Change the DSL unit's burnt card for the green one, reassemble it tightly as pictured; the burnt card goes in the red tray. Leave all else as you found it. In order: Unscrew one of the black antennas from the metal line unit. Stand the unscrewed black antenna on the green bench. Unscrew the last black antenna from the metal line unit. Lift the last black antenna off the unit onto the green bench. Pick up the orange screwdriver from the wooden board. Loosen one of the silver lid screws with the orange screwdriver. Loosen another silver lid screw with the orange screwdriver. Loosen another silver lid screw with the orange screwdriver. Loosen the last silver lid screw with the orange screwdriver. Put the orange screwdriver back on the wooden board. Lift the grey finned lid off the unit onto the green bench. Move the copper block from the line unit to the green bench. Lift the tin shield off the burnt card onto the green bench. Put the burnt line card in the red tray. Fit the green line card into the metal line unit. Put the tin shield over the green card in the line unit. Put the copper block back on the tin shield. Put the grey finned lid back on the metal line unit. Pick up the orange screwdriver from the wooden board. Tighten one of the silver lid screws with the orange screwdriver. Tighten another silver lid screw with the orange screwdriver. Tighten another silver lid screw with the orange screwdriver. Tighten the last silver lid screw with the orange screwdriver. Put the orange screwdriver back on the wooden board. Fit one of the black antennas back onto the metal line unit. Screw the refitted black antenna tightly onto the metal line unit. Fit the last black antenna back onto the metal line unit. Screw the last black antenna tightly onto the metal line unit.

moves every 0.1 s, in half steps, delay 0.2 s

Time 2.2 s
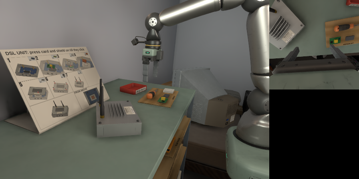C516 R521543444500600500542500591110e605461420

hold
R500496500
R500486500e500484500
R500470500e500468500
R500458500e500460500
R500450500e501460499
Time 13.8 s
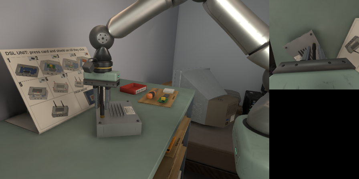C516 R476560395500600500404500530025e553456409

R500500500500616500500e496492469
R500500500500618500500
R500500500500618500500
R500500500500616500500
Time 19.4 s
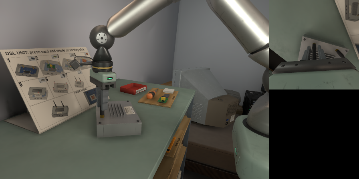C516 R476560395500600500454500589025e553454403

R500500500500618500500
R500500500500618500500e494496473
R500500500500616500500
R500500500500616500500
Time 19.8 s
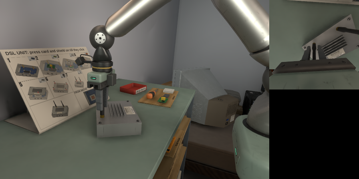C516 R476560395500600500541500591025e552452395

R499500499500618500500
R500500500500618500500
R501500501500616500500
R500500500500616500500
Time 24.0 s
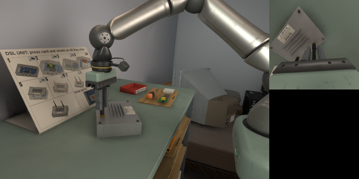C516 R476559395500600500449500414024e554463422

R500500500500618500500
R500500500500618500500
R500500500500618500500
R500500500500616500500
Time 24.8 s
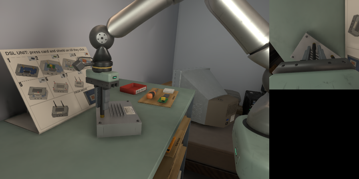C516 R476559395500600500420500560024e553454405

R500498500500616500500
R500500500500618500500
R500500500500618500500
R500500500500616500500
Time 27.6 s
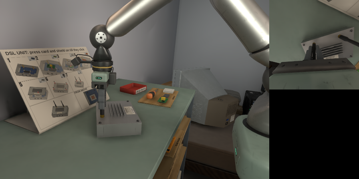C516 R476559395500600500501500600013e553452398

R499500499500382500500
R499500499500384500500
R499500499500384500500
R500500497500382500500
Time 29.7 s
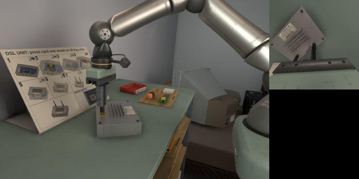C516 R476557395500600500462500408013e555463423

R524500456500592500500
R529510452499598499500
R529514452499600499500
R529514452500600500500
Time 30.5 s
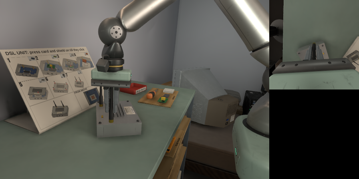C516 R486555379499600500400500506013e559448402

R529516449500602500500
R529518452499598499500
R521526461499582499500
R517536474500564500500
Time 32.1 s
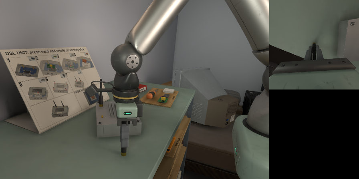C516 R497571360500600500486500599013e555447383

R500502500
hold
hold
R501490501500506500500
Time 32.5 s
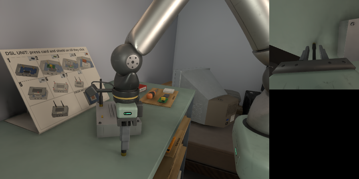C516 R497571360500600500486500599034e555447383

R501468501500522500500
R500446500500546500500
R500426500500572500500
R498418504500592500496
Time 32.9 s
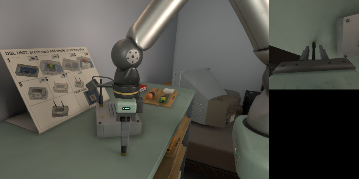C516 R497567360500600500498500600034e557446382

R494418514500598500500
R485430531500600500500
R474454557500600500500
R467474577500600500500
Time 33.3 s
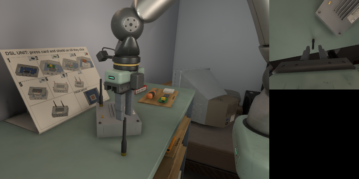C516 R496549362500600500562500578030e568439378

R465484584500602500500
R465486584500600500500
R464488585500600500500
R464488585500600500500
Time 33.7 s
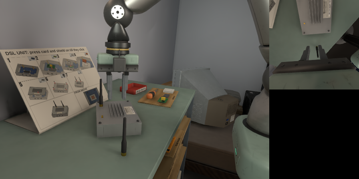C516 R489543378500600500599500512030e568439379

R465488584500600500500
R464488582500600500500
R464488582503600500500
R464486582503600500500
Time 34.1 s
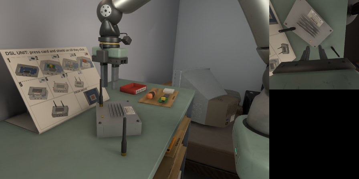C516 R481540397500600499580499440030e562442381

R467488577500598500500e465528518
R472490570500588500500
R476492557501566501500
R483494540501542501500
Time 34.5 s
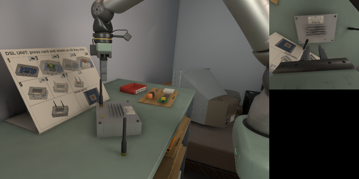C516 R473538414501600499517499401030e554448384

R491496522500520500500
R495498510
hold
hold
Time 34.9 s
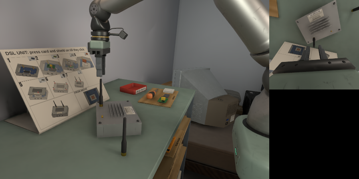C516 R470536422500600500489500401030e549452386

R500526500
R500556500
R500578500
R500580500
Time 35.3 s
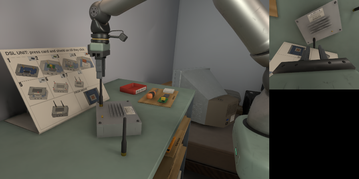C516 R470540422500600500490500401030e548453386

R500572500
R500556500
R500534500
R500514500
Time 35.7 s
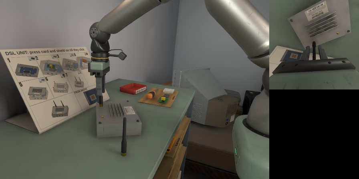C516 R470555422501600500490500401030e543458387

R500504500
hold
R500500500500500500470
hold
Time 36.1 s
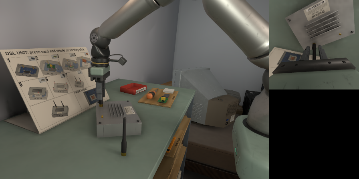C516 R470560422500600500490500401030e542460387

hold
hold
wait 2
R500500500500450500500
R500500500500400500500
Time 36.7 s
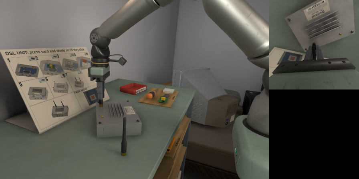C516 R470560422500600500490500401013e542460387

R501500501500384500500
R500500500499382501500
R500500500499382501500
R500500500500382500500e514496539
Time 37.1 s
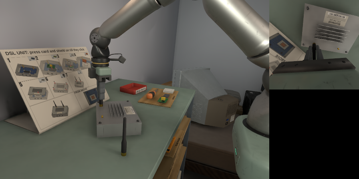C516 R470560422500600500557500418013e544459391

R500500500500384500500
R500500500500384500500
R500500500500384500500
R500500500500382500500
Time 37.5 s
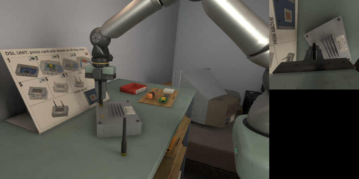C516 R470560422500600500598500482013e546458399

R500500500500382500500
R500500500499382499500
R500500500499382499500
R500500500500384500500
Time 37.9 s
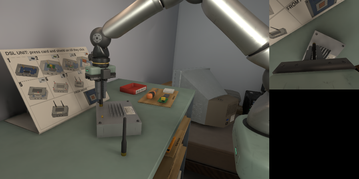C516 R470560422500600500567500574013e548459406

R500500500500384500500e513512537
R500500500500382500500
R500500500500382500500
R500500500500384500500
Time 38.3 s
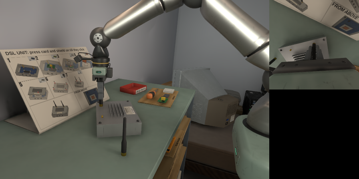C516 R470560422500600500484500599013e551461413

R500500500500384500500
R500500500500382500500
R501500501500382500500e510518537
R501500501500384500500
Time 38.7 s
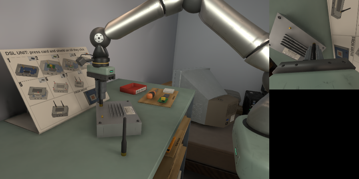C516 R470560422500600500413500549013e552464421

R500500500500384500500
R500500500500384500500
R500500500500382500500
R500500500500390500511e507528531
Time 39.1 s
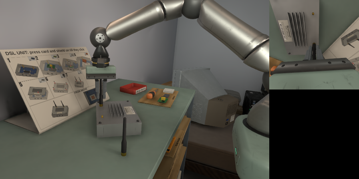C516 R470560422500600500407500463013e554468428

R500500500499434499500
R501500501499486499500
R500500497500546500500
R501500499500594500500
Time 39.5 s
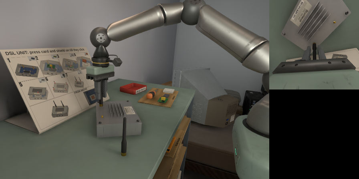C516 R470560422500600500446500416024e555473434

R500500500500614500500
R500500500500618500500
R500500500500618500500
R500500500500618500500e493482471
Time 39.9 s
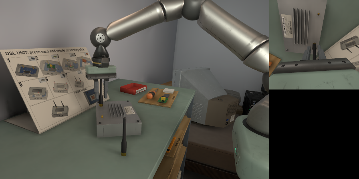C516 R470560422500600500405500469024e554469429

R500500500500618500500
R500500500500616500500
R500500500500616500500
R500498500500618500500
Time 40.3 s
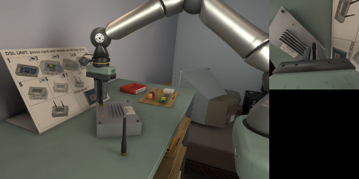C516 R470560422500600500417500556024e553464422

R500498500500618500500
R500500500500616500500e491490473
R500502500499616499500
R500500500499618499500
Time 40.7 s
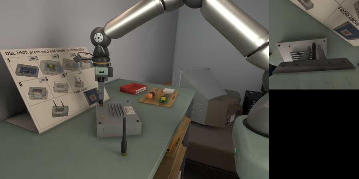C516 R470560422499600500492500600024e551461414

R499498499500618500500
R500498500500616500500
R500500500500616500500
R500502500500618500500
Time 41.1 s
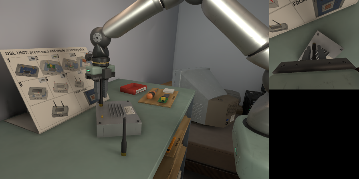C516 R470560422500600500573500569024e549459407

R500500500500618500500
R500500500500616500500e491498473
R500500500500616500500
R500500500500610500476
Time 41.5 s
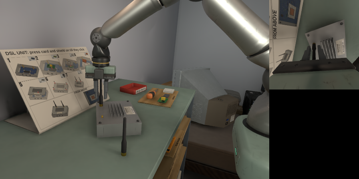C516 R470560422500600500600500497024e547458400

R500500500501568499500
R500500500
R500500500500502500500
hold
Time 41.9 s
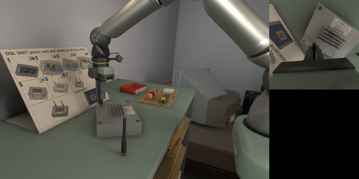C516 R470560422500600500571500430013e545458394

hold
R501500501500450500500
R501500501500400500500
R501500501500384500500
R501500501500382500500
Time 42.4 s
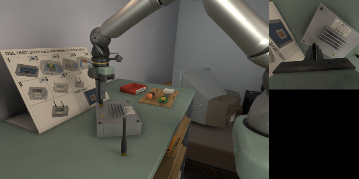C516 R470560422500600500581500441013e545458395

R501500501500382500500
R501500501500384500500e513504540
R501500501500384500500
R500500500500382500500
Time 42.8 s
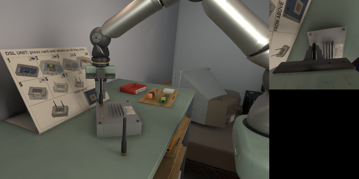C516 R470560422500600500596500526013e547458402

R501500501500382500500
R501500501500382500500
R501500501500382500500
R501500501500384500500
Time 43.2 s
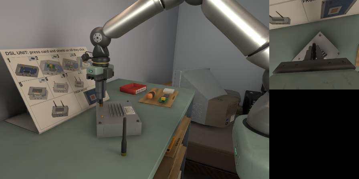C516 R470560422500600500550500587013e550459410

R501500501500384500500
R501500501500382500500e508518539
R501500501501382499500
R501500501500382500500
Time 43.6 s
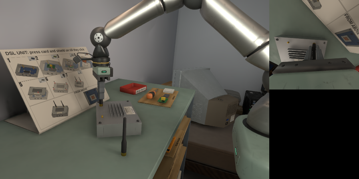C516 R470560422500600500453500588013e552462417

R501500501500384500500
R501500501500384500500
R501500501500382500500
R501500501500382500500e507524534
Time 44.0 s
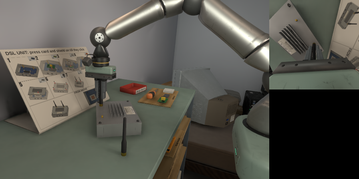C516 R470559422500600500402500518013e553466424

R501500501500382500500
R501500501500390500511
R501500501500434500500
R500500500500478500500
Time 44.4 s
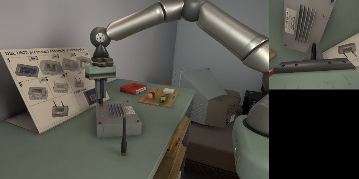C516 R470559422500600500425500434013e555470431

hold
R500500497500508500500
R500500500500550500500
R499500499500594500500e497484481
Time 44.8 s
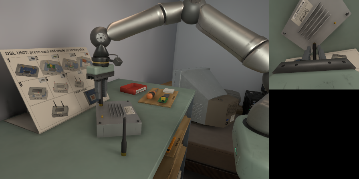C516 R470559422500600500448500415024e555472433

R499500499500614500500
R500502500500618500500
R500500500500618500500
R501500499500618500500
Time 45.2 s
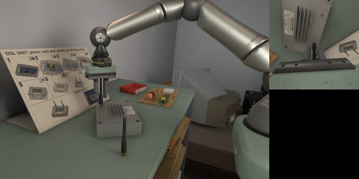C516 R470559422500600500414500449024e554469429

R500498500500618500500
R500498500500616500500
R501500501500616500500e494488473
R500500500500618500500
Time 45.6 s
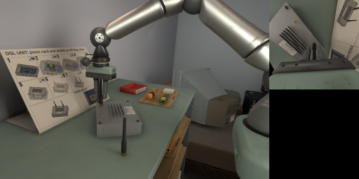C516 R470559422500600500411500546024e553464422

R500500500500618500500
R499498499500618500500
R500500500500616500500
R500500500500616500500
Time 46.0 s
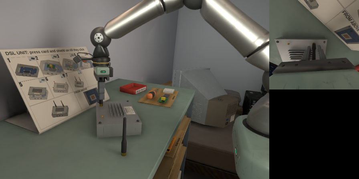C516 R470559422500600500481500598024e551461415

R500500500500618500500
R500500500500618500500
R500500500500618500500e491496476
R500500500500616500500
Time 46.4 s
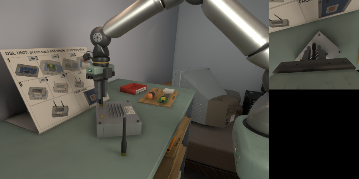C516 R470559422500600500565500576024e549459407

R500500500500616500500
R499500499500618500500
R500500500500618500500
R500500500500608500476
